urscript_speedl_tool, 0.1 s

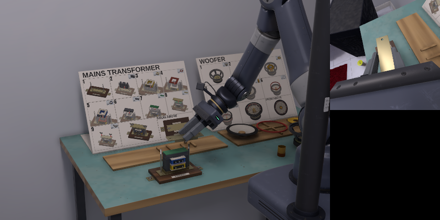R 61 559 1346, -75 61 -23, -30 0 96, 33. Base. Camera 689, 0 33 94, 100 0 0

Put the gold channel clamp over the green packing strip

speedl(in_tool([0.012, -0.006, 0.102, 0.28, -0.01, -0.20]), a=5)
rq_move(201)
set_base([0.000, 0.000, 0.00])
